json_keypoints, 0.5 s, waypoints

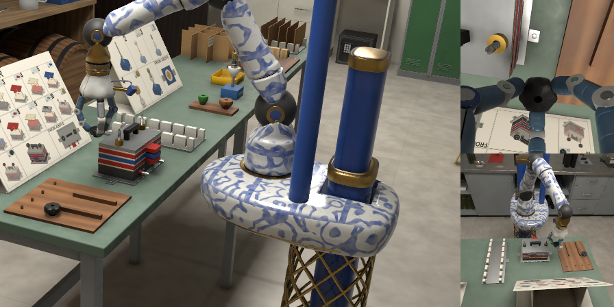R 488 180 1007, 0 -1 -100, 34 94 -1, 32, tips 0 -23 146, 21 12 146, -21 12 146. Base. Camera -324 1637 1635, 27 -89 -38, -94 -32 8
{"arm": {"points": [487.8, 181.1, 1126.9, 478.8, 155.7, 1007.1, 496.7, 204.4, 1006.7], "thumb": [0.0, -23.1, 145.8], "index": [21.3, 12.1, 146.0], "middle": [-21.1, 11.9, 145.7]}, "base": [0.0, 0.0, 0.000]}

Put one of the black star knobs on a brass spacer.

{"arm": {"points": [478.6, 167.4, 1158.9, 487.8, 150.2, 1039.1, 469.4, 182.1, 1038.7], "thumb": [0.0, -7.0, 138.3], "index": [0.6, -0.3, 134.6], "middle": [-0.8, 0.6, 134.2]}, "base": [-0.2, -0.1, 0.000]}
